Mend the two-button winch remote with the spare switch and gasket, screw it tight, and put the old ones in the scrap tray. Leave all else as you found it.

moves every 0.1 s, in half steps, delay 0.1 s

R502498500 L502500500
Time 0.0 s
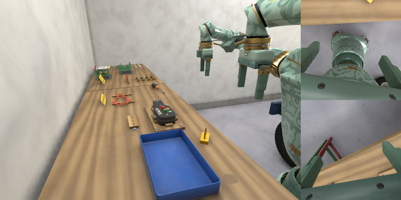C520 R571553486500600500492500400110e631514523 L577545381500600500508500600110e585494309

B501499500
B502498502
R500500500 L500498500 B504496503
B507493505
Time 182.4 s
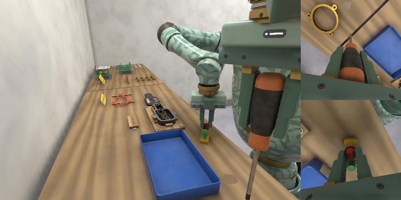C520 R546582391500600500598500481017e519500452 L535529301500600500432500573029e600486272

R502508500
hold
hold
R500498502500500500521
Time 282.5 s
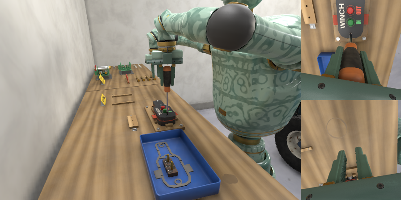C520 R506559503500600500598500520018e543507564 L515546416499600500600501495029e541498348

L502508498500508498500
L502508500500506498500
L502508500500506498500
L502508500500508498500
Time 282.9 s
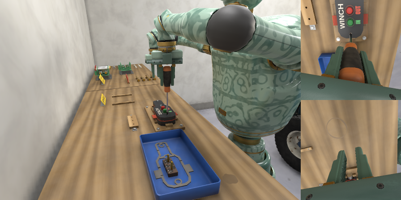C520 R506559503500600500598500520018e543507564 L515546416499600500600501492029e541498348

L502508498500508498500
L502508498500508498500
hold
L504508501500506498500
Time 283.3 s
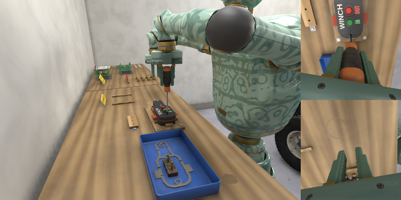C520 R506559503500600500598500520018e543507564 L515546416499600500599501488029e541499348

L504508501500508498500
L502508500500510498500
L502508500500512498500e496518499
L502508500500514498500
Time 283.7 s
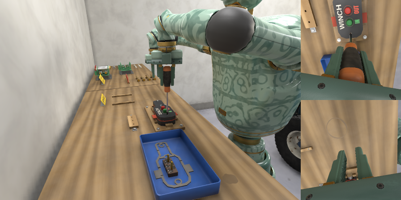C520 R506559503500600500598500520018e543507564 L515546416499600500599501484029e541500348

L502508498500512498500
L502508498500510498500
L504508501500508498500
L504508501500508498500
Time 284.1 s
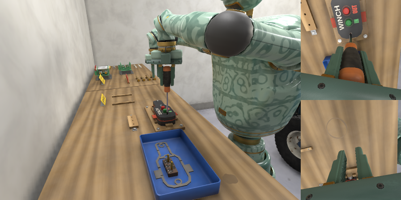C520 R506559503500600500598500520018e543507564 L515546415499600500597501478029e541501348

L502508500500508498500
L502508498500508498500
hold
L502508500500508498500
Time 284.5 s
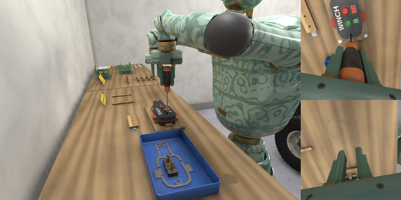C520 R506559503500600500598500520018e543507564 L515546416499600500597501474029e541501348

L502508500500508498500
L502508500500508498500
L502508500500508498500
L500500500500500500500
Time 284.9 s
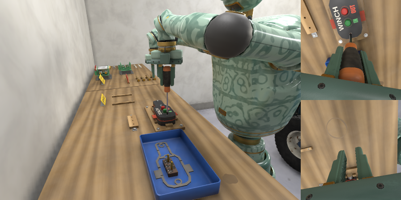C520 R506559503500600500598500520018e543507564 L515546416499600500596501471029e541502348

hold
hold
hold
hold
L500496500500492500500
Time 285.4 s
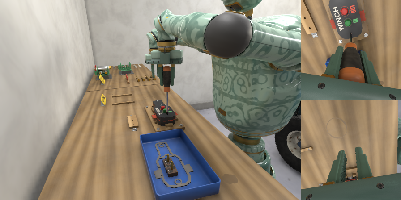C520 R505559503500600500598500520018e543507564 L515546416499600500596501472029e541501348

L500492500500486500500
L502484500500488500500
L502478500
L502470500
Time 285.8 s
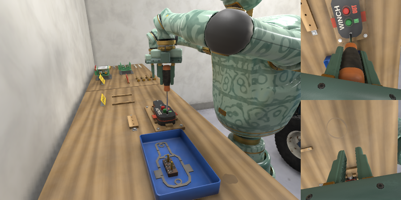C520 R505559503500600500598500520018e543507564 L515544416499600500598501479029e541498348

L500466500500494500500
L498474508500460500500
L496486518500424502500
L496494530502406502500
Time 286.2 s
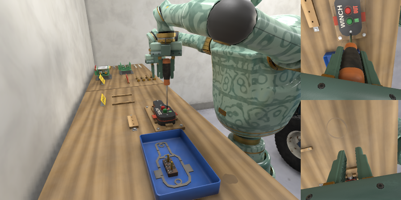C520 R505559503500600500598500520018e543507564 L515538417500600500600500498029e543491351

L492496541502402500500
L489496551502402500500e497462555
L488498557500404500500
L488500559500404500500
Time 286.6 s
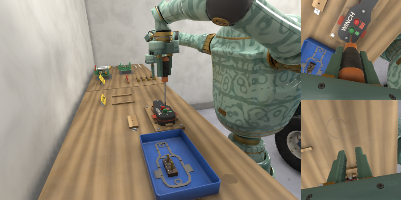C520 R505559503500600500598500520018e543507564 L513538426500600500577500564029e543482361

L488500557502402502500
L491502553502402502500
L493502545502402500500e507476557
L493504533500402500500e499498536
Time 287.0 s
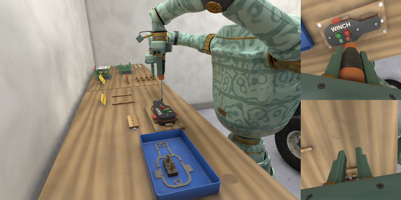C520 R505559503500600500598500520018e543507564 L511539438500600500515500599029e544475375

L496504522500410500500e494508519
L498502510500444500500e496506507
L502498502502478502500e498502500
hold
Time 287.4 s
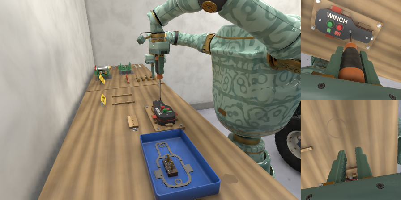C520 R505559503500600500598500520018e543507564 L509540442500600500464500593029e543476378

L500498500500500500500
hold
hold
L503514496
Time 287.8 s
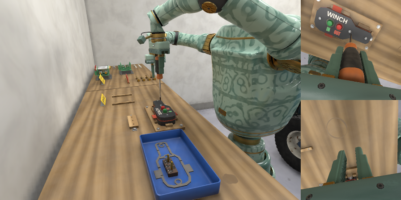C520 R505559503500600500598500520018e543507564 L509539442500600500463500593029e543476378

L503528495
L501526494
L501516496
L502510500
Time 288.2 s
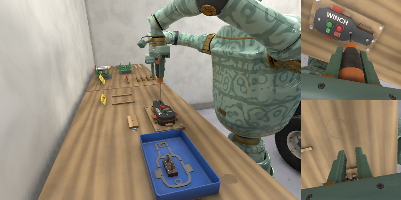C520 R505559503500600500598500520018e543507564 L509544441500600500463500593029e542478377

L502508500
hold
hold
L500504500500550500500
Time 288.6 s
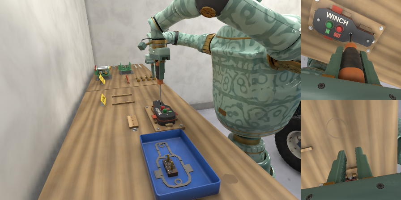C520 R505559503500600500598500520018e543507564 L510545441500600500463500593029e542479377

L500504500500598500500
L500506500500618498500
L502506500500620498500
L502506500500620500500
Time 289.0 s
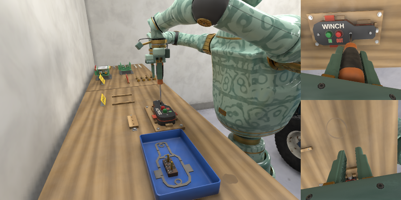C520 R505559503500600500598500520018e543507564 L510545441500600500529500596029e538488374

L502504500500620498500
L502506500500622498500
L504506501500622498500
L504506501502620498500
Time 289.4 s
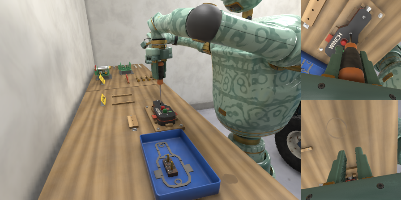C520 R505559503500600500598500520018e543507564 L510545441500600499592501539029e535498373

L504506501500620498500
L504506499501620496500e491560502
L504506499501620496500
L502506498501622496500
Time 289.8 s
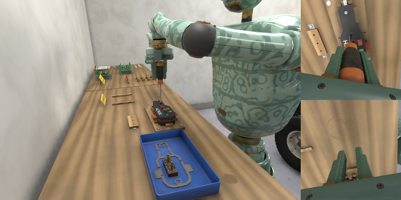C520 R505559503500600500598500520018e544507564 L510545441499600499589501455029e533508374

L502508498501622496500e497536504
L502506498501620496500e498518500
L504506499500620498500e498512498
L502506498501620496500e501508496
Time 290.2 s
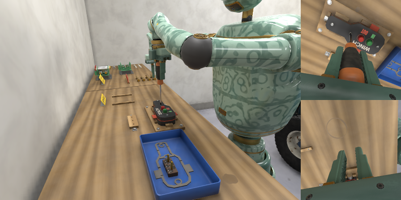C520 R506559503500600500598500520018e543507564 L510545441499600500522500403029e532512375

L502508498499620496500e500504498
L502508498499622496500e500506500
L502508498498622498500e500506500
L500508498499620496500e500504500
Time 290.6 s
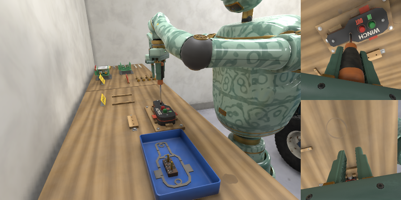C520 R506559503500600500598500520018e543507564 L510545441499600500439499421029e532513375

L500506498499610496500e499520504
L500500498498564498500
L502494498500508498500
L502492498500448500500
